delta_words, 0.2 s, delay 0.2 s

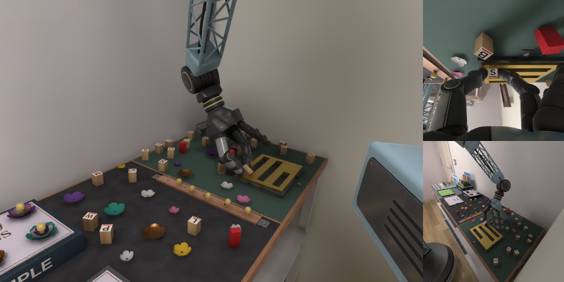R 112 353 710, 49 83 -27, 55 -6 84, 21, tips 0 -24 176, 30 125 157, 0 20 178, -30 125 156. Base. Camera 394, 2 37 93, 100 -6 0

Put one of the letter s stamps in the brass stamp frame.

R right 1 away 1 tipaway 0 close 21t500519493i500494505m500475489r500494506 B500500500
